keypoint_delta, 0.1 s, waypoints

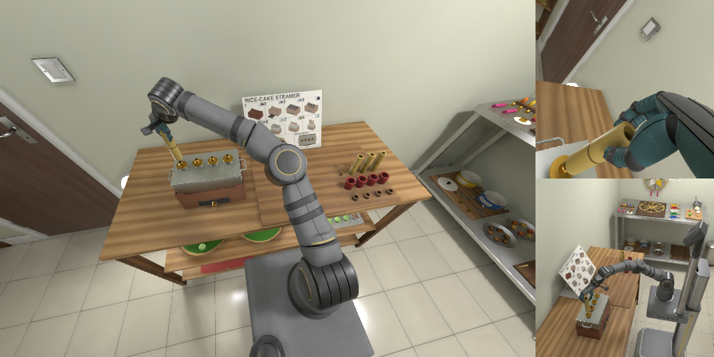R -337 378 480, -11 99 9, -74 -14 65, 24, tips 14 20 104, 21 56 105, 5 58 105. Base. Camera 710, 0 79 62, 100 0 0

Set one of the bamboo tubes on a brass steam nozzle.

R498503499489498509510501491t501507498i499497499m500497499 B500500500
